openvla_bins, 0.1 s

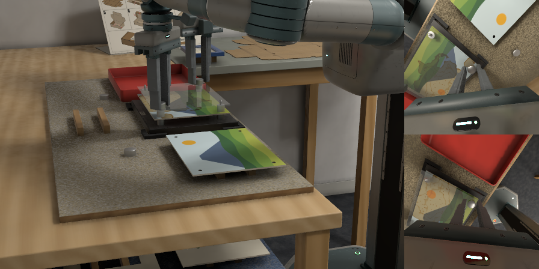R -9 -149 1641, 1 95 31, 81 -19 55, 32. L -96 -74 1418, 1 95 31, -43 28 -86, 32. Base. Camera 452, -1 -95 -31

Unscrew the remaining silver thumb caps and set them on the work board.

128 128 128 128 128 128 0 128 128 129 128 128 128 0 128 128 128
